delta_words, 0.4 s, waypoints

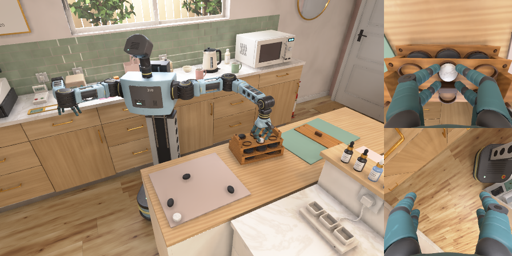R -874 735 1392, 0 100 0, 99 0 -17, 112, tips 19 -66 131, 19 66 131, -19 66 131, -19 -66 131. L 369 778 1089, 0 100 0, -96 0 -28, 26, tips 19 21 130, 19 -22 131, -19 -21 130, -19 21 130. Base. Camera 916, -2 54 84, 100 4 0

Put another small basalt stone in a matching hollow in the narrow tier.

R right 0 tipaway 0 L left 41 up 15 near 55 tipaway 0 open 3t500502500i500499500m500499501r500502501
